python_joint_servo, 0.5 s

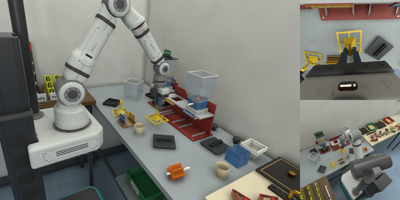R joints 6 25 119 0 36 -6, 511 -45 124, 0 0 -100, 1 -100 0, 16. Torso joints 454. Base. Camera -147 -845 585, 56 74 -38, 82 -57 7
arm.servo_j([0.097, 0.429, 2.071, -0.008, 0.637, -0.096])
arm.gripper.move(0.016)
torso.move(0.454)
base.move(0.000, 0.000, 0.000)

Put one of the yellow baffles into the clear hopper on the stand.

arm.servo_j([0.125, 0.217, 1.932, -0.005, 0.989, -0.123])
arm.gripper.move(0.002)
